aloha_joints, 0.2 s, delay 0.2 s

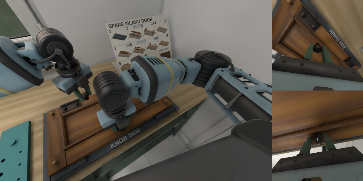R joints 114 17 -86 117 85 -95 86, 378 -15 46, 0 -1 -100, 24 -97 1, 42. L joints 119 26 -80 95 -91 99 115, 521 100 106, 0 0 -100, 72 -70 0, 28. Torso joints 359. Base. Head -17 49. Camera 206 -23 437, 63 -20 -75, -30 -96 0
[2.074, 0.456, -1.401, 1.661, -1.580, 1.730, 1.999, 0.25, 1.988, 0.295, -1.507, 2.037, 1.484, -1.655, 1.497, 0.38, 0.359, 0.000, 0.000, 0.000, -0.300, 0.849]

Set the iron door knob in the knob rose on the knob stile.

[2.075, 0.454, -1.401, 1.659, -1.580, 1.731, 1.999, 0.01, 2.038, 0.347, -1.440, 2.032, 1.564, -1.704, 1.509, 0.38, 0.359, 0.000, 0.000, 0.000, -0.300, 0.849]
